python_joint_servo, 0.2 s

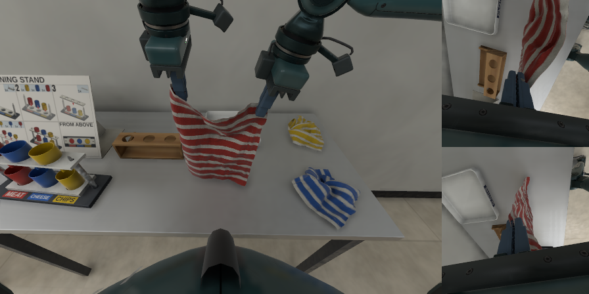R joints 125 37 -103 105 114 -77 -22, 441 -91 285, 18 20 -96, -98 5 -18, 2. L joints 146 20 -124 97 129 -74 147, 448 83 319, 22 3 -97, -97 3 -22, 2. Torso joints 394. Base. Head 0 43. Camera 112 0 478, 73 0 -68, 0 -100 0
right.servo_j([2.189, 0.641, -1.793, 1.839, 1.994, -1.340, -0.380])
right.gripper.move(0.002)
left.servo_j([2.552, 0.341, -2.168, 1.697, 2.255, -1.291, 2.569])
left.gripper.move(0.002)
torso.move(0.394)
base.move(0.000, 0.000, 0.000)
head.move(-0.001, 0.750)

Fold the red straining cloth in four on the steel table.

right.servo_j([2.212, 0.596, -1.810, 1.812, 1.985, -1.407, -0.387])
right.gripper.move(0.000)
left.servo_j([2.561, 0.338, -2.210, 1.717, 2.284, -1.253, 2.675])
left.gripper.move(0.000)
